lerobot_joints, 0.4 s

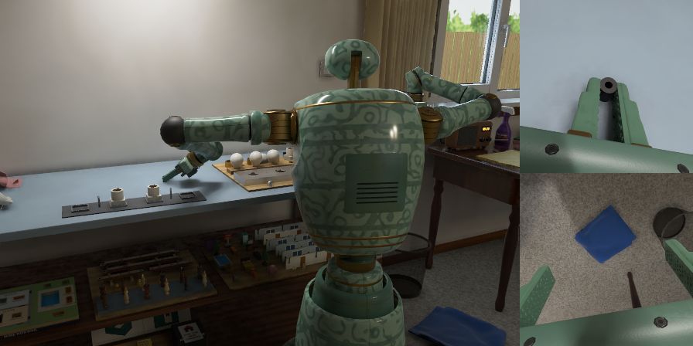R joints 126 73 -90 113 -126 133 -107, 455 -369 176, -1 0 -100, 99 17 -1, 110. L joints 92 89 -101 117 62 -111 -25, 432 606 17, 19 80 -57, 98 -22 1, 14. Torso joints 187. Base. Camera -1247 481 522, 95 -13 -28, -13 -99 1
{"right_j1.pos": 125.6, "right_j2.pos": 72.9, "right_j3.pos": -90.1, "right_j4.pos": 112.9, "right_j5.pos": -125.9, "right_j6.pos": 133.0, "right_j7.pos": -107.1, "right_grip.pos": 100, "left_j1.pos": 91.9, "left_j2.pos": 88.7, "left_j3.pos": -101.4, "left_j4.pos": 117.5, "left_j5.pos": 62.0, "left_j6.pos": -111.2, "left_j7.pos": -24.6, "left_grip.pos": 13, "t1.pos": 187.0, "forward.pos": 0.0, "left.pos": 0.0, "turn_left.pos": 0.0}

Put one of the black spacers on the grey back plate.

{"right_j1.pos": 125.6, "right_j2.pos": 72.9, "right_j3.pos": -90.1, "right_j4.pos": 112.9, "right_j5.pos": -125.9, "right_j6.pos": 133.0, "right_j7.pos": -107.1, "right_grip.pos": 100, "left_j1.pos": 91.8, "left_j2.pos": 88.8, "left_j3.pos": -101.4, "left_j4.pos": 117.7, "left_j5.pos": 61.9, "left_j6.pos": -111.3, "left_j7.pos": -24.4, "left_grip.pos": 35, "t1.pos": 187.0, "forward.pos": 0.0, "left.pos": -0.1, "turn_left.pos": 0.0}
